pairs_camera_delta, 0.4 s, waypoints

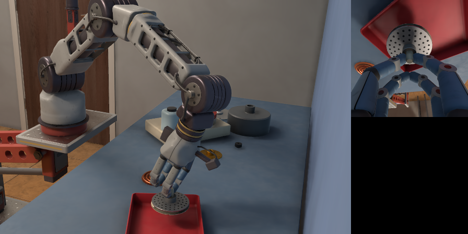R -25 156 914, -34 81 48, -49 28 -83, 6, tips 18 -10 146, 18 12 146, -18 5 145, -18 -5 145. Camera 551, 4 -94 -34

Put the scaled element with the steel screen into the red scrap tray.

position x=-8 y=+12 z=+0 rotation rx=-0.4 ry=+0.4 rz=-0.2 grip=-6 thumb thumb_x=+0 thumb_y=+21 thumb_z=-11 index index_x=+0 index_y=-30 index_z=-18 middle middle_x=+0 middle_y=-28 middle_z=-18 ring ring_x=+0 ring_y=+28 ring_z=-18
